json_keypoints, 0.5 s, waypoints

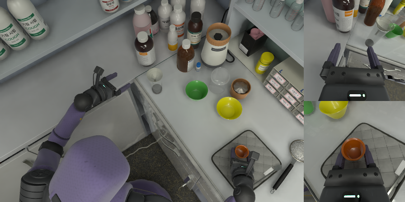R 315 -408 24, 87 0 -49, 0 -100 0, 43. L 491 82 113, 79 -49 -37, -51 -86 4, 68. Camera 76 -211 923, 39 17 -90, 21 -97 -9
{"right": {"points": [210.8, -407.8, 83.1, 315.2, -376.1, 24.0, 315.2, -439.4, 24.0]}, "left": {"points": [396.0, 140.6, 157.0, 468.2, 43.9, 114.8, 513.4, 119.4, 111.1]}}

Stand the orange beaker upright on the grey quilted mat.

{"right": {"points": [211.3, -408.1, 82.9, 315.6, -364.1, 23.7, 315.6, -452.1, 23.6]}, "left": {"points": [396.1, 140.4, 157.1, 468.3, 43.7, 114.9, 513.5, 119.1, 111.2]}}
